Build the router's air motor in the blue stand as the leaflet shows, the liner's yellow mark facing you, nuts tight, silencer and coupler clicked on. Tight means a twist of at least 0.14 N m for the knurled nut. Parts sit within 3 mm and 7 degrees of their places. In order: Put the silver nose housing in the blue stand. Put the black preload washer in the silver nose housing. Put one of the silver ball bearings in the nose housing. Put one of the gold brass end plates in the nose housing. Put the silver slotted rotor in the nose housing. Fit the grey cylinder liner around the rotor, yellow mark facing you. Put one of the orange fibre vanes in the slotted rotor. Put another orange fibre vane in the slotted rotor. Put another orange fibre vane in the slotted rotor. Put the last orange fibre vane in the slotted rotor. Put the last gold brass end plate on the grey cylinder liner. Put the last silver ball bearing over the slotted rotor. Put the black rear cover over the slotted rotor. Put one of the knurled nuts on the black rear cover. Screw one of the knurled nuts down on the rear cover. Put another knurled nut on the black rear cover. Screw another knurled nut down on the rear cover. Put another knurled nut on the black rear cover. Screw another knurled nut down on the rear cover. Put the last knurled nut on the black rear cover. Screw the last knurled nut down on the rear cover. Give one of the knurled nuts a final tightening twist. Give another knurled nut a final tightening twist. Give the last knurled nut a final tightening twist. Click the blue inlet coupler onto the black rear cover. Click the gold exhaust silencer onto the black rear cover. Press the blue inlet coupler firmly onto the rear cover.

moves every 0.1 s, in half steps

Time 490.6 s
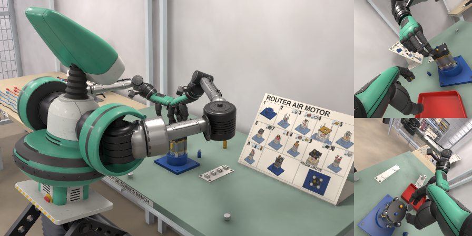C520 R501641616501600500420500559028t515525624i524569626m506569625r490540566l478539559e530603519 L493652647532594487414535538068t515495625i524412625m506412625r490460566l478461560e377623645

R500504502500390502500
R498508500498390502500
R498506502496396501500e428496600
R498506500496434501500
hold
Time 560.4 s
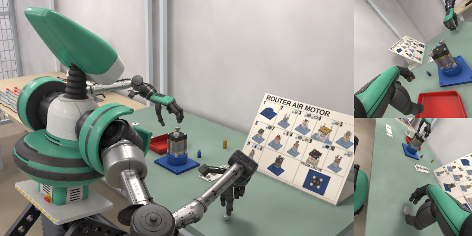C520 R539671512500600500497500600034t515522624i524571626m507571625r490540566l479539560e485634429 L493653647532594486414535538068t515495625i524412625m506412625r490460566l478461560e377622645

R500528498e494508501
R500524500
R500518500
R498510500
hold
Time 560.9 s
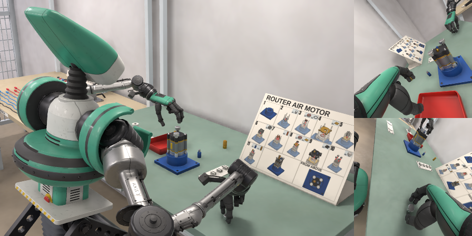C520 R539677512500600500497500600034t515522624i524571626m507571625r490540566l479539560e484635429 L493653647532594486414535538068t515495625i524412625m506412625r490460566l478461560e377622645

hold
Rt500503500i500496500m500497500
Rt500509500i500490500m500491500
Rt500504500i500496500m500497500
Rt500506499i499496499m500497499r500500499l500501499
R500500500t500501500i500496500m500497500r500500501
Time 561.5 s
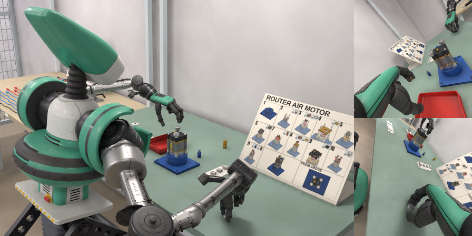C520 R539677512500600500497500600022t515528624i524565626m507566625r490540566l479539560e484635428 L493653647532594486414535538068t515495625i524412625m506412625r490460566l478461560e377622645

Rt500503500i500495500m500495500r500500501
Rt500503500r500500501l501500500
Rt500504500m500497500
Rt500503499i500496499m500498499r500500499
Rt501509497i499493498m499495498r500500497l500500498
